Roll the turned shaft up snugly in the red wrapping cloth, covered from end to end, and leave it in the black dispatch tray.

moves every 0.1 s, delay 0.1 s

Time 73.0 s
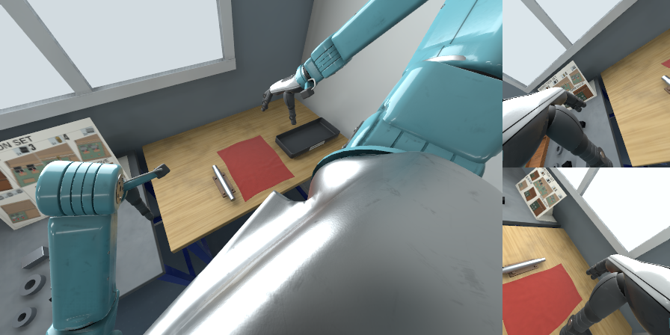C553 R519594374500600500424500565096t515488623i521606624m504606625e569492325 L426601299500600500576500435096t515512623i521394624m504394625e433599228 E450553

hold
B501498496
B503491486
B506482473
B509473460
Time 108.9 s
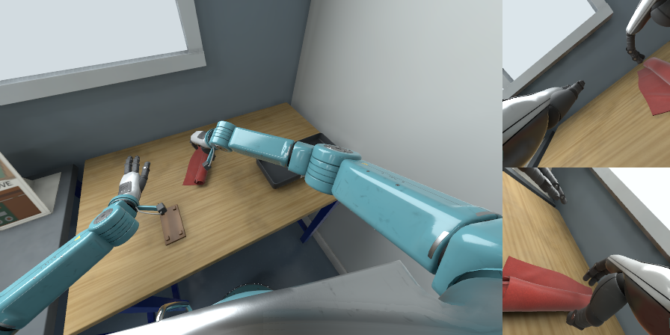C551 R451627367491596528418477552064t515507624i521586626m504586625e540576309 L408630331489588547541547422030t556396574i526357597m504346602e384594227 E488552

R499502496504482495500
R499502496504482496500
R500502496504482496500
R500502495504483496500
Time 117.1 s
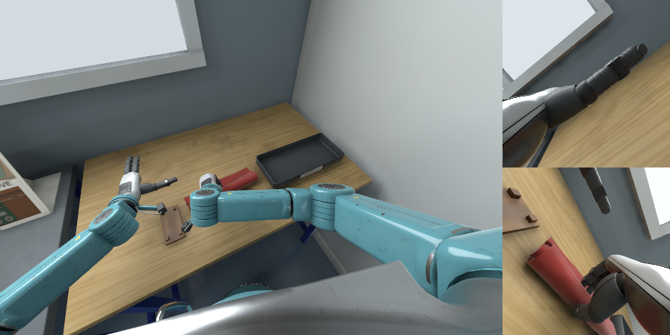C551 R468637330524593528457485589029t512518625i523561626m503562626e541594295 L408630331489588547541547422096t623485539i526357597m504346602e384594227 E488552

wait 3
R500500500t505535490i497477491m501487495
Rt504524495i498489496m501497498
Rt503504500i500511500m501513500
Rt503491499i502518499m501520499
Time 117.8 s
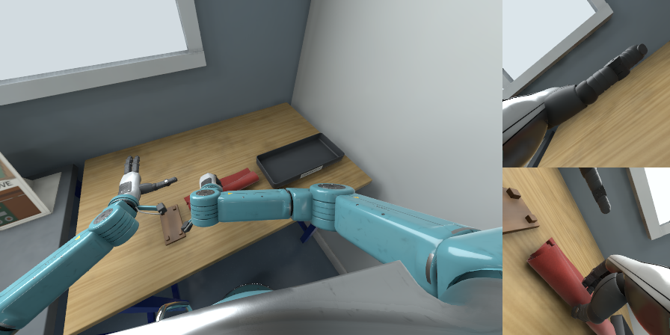C551 R468637330523593528457485589030t512518625i520562627m503563626e541594295 L408630331489588547541547422096t623485539i526357597m504346602e384594227 E488552

Rt503488500i501524498m501519499
Rt501486499i500519498m500516499
Rt500494500i500509499m500508500
Rm500503500
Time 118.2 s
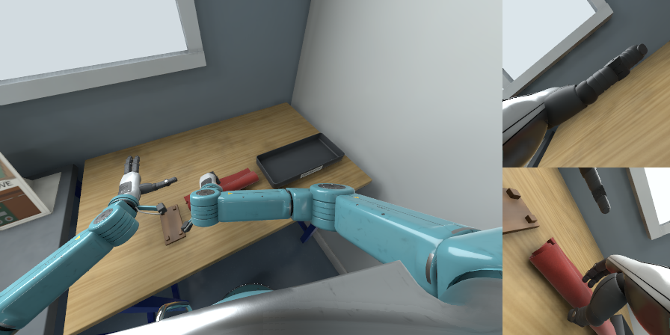C551 R468637330523593527457485589063t515508624i521586625m504585625e541594295 L408630331489588547541547422096t623485539i526357597m504346602e384594227 E488552

Rt500501500
R500500499
R500498498i500499500
R499491498
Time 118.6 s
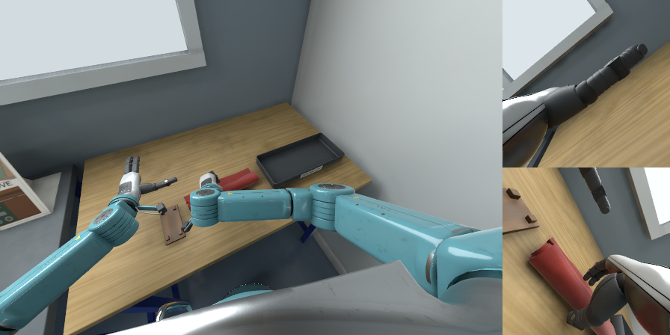C551 R468637329523593527457485589064t515508624i521586625m504586625e541594295 L408630331489588547541547422096t623485539i526357597m504346602e384594227 E488552

R499482498
R500476499499500500500
R505476503498499501500
R517479513496499504500
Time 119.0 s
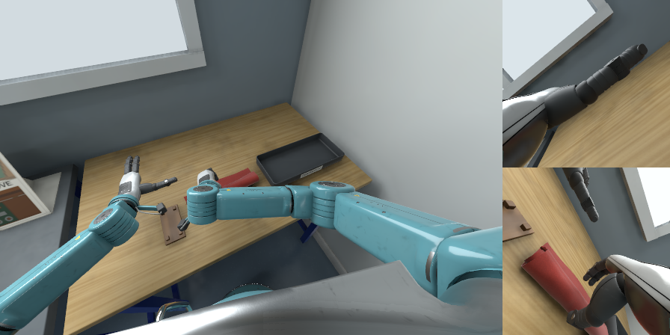C551 R467629329523594527456485589063t515508624i521586625m504586625e541592297 L408630331489588547541547422096t623485539i526357597m504346602e384594227 E488552

R529482522495498505500e537492513 L502500499
R537483527494498507500e545490513 L511501497500499500500
R539485529493498507500e548489509 L523503495500498500500
R540489530493498507500e547489505 L536505492500497500500
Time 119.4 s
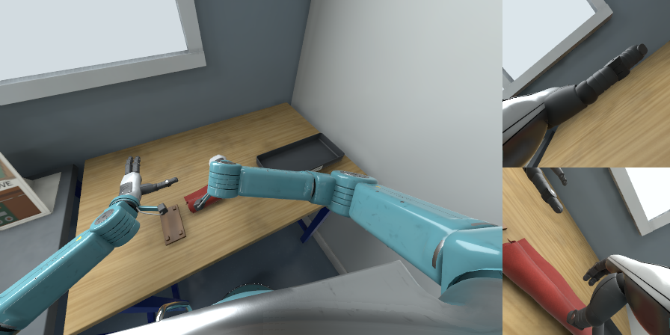C551 R480621338514597520455488589063t515508624i521586625m504586625e559589302 L411631330488588547542547422096t623485539i526357597m504346602e387597227 E488552

R541492530494498507500 L545506490500497500500
R542495530494498506500 L550506490500497500500
R541497529494498506500 L553507489500496500500e540523508
R538498527495498505500 L554507488500496500500
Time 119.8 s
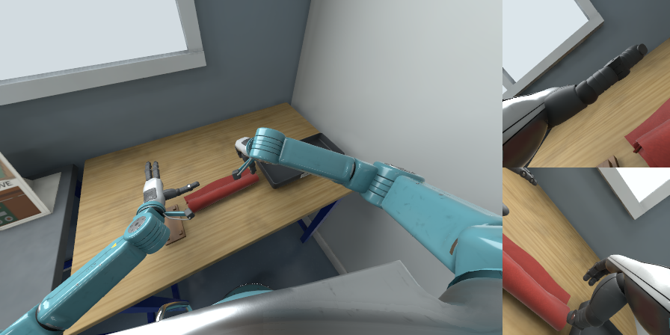C551 R497618350504599511453493588063t515508624i521586625m504586625e578584302 L430633326487588546546547424096t623485539i526357597m504346602e401607230 E488552

R534498524496499504500 L553507489500496500500
R525498518497499503500 L553507489499496500500
R516499512498499502500 L553508489499496500500e545512507
R508500506 L552510489500497500500e544508506
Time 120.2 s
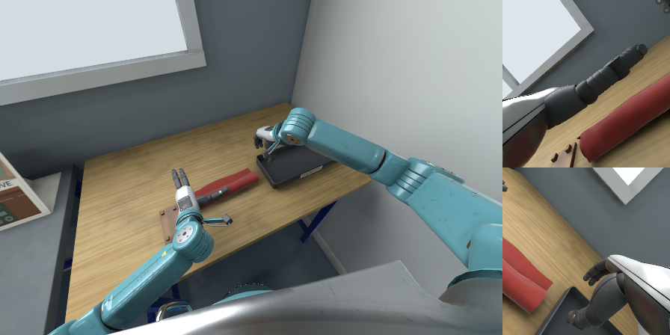C551 R509618359498600505451495587063t515508624i521586625m504586625e586580300 L453636321484588545550546427096t623485539i526357597m504346602e421614232 E488552

L550512489500497500500e543506504
R500500500 L547515489500497500500e541503502
L541515491500498500500
L530512493500499500500
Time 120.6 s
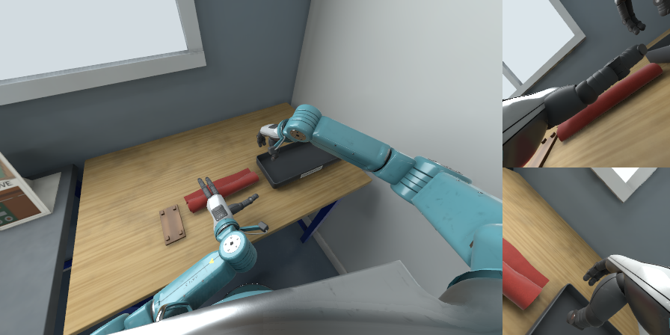C551 R511618360498600505451495587063t515508624i521586625m504586625e586580300 L474641316481588544554547430096t623485539i526357597m504346602e439615234 E488552

L520509495e514498505
L510505498e505499506
Le501500504
hold
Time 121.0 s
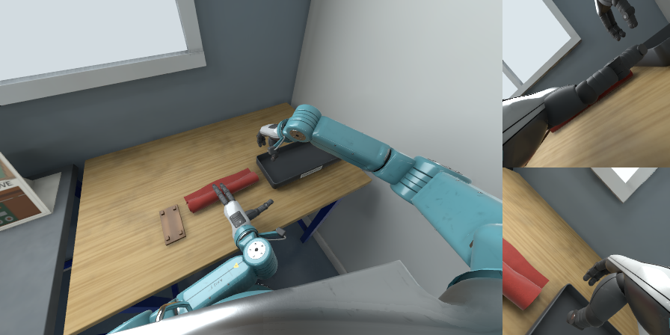C551 R511618360498600505451495587063t515508624i521586625m504586625e586580300 L481645314481588544554547430096t623485539i526357597m504346602e443615235 E488552

hold
L500503500500503500500
L500507500500505500500
L499512501500505500500
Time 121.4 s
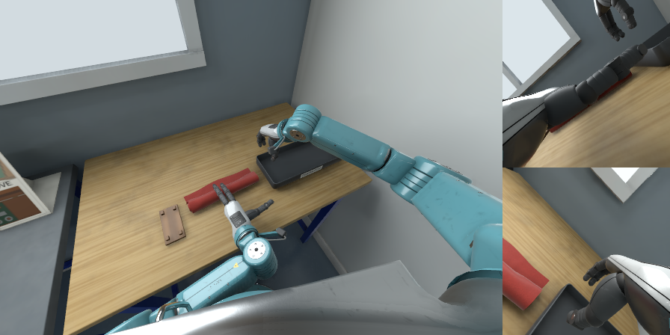C551 R511617360498600505451495587063t515508624i521586625m504586625e586580300 L481645314482588545552547429096t623485539i526357597m504346602e441615235 E488552

L498514503500504500500
L495513509
L492510515
L488506521
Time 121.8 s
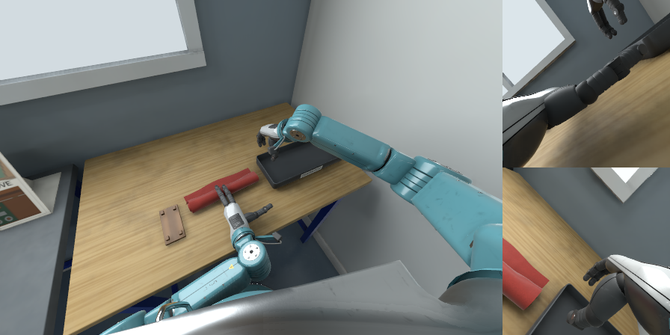C551 R511617360498600505451495587063t515508624i521586625m504586625e586580300 L480651317484587546549547427096t623485539i527356596m504346601e439615236 E488552

R500500500 L484504525
L482502528
L482502529e491494518
L482501529
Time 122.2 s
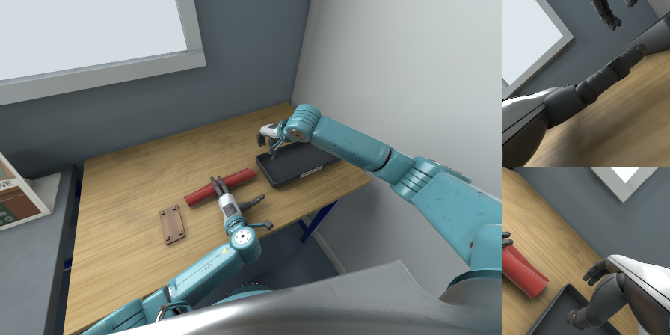C551 R511617360498600505451495587063t515508624i521586625m504586625e586580300 L474651328483587546548548427096t623485539i527356595m504345600e436613243 E488552

L483500529499500499500
L483499529
R500500500500500501500 L484498529
L484498528
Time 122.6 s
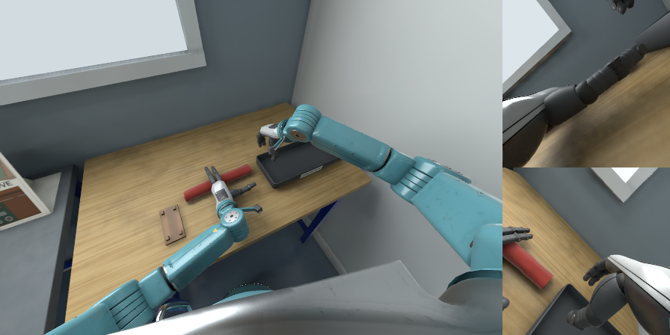C551 R511618360498600505451495587063t515508624i521586625m504586625e587580300 L466652340484588545549547426096t623485539i527356597m504346602e434610250 E488552

L486498525
L488498520
L491499515
L495499509
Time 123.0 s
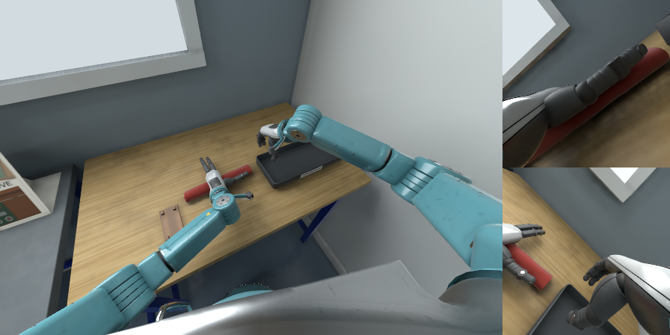C551 R511618360497600505451494587063t515508624i521586625m504586625e587580300 L460651350484588545549547426096t623485539i527357597m504346602e434608255 E488552

hold
hold
hold
L498500503
